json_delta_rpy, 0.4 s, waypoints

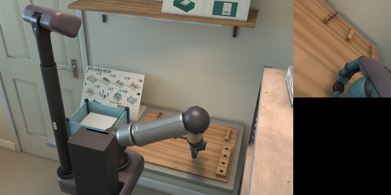R 455 -264 56, 0 0 -100, 100 -1 0, 19, tips 15 29 124, 24 62 125, 7 64 125, -10 43 56, -22 42 51. Base. Camera -816 -474 1202, 80 30 -53, 35 -94 -1

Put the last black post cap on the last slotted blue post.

{"arm": {"position": {"x": -16.3, "y": 126.7, "z": 36.1}, "rotation": {"roll": 0.0, "pitch": -0.1, "yaw": 0.0}, "grip": 0.04, "thumb": {"thumb_x": 1.4, "thumb_y": 11.5, "thumb_z": -3.0}, "index": {"index_x": -1.3, "index_y": -5.5, "index_z": -1.1}, "middle": {"middle_x": -0.2, "middle_y": -5.7, "middle_z": -2.0}, "ring": {"ring_x": -0.1, "ring_y": 0.6, "ring_z": -0.2}, "little": {"little_x": 0.4, "little_y": 0.0, "little_z": -0.1}}}
